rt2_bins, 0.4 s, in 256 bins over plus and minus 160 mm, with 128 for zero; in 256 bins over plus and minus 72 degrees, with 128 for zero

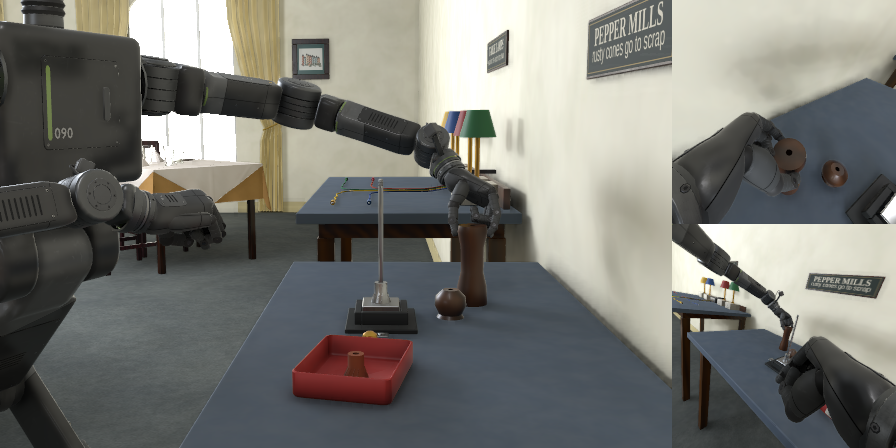R 280 36 165, -9 65 -75, 57 65 50, 0, tips 21 44 80, 17 48 124, 6 43 75, -10 41 66, -22 39 60. L 563 488 141, 10 -57 -82, -99 -17 0, 31, tips 15 -14 124, 15 -78 125, 6 -44 71, -10 -40 63, -21 -39 57. Base. Camera 975 -861 355, -46 88 -14, 89 46 -1

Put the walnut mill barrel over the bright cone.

0 128 128 128 128 128 128 255 128 128 128 128 128 128 128 128 128 128 128 128 128 128 128 128 128 143 128 128 128 211 128 127 127 128 129 128 128 128 126 128 128 126 128 128 126 128 128 128
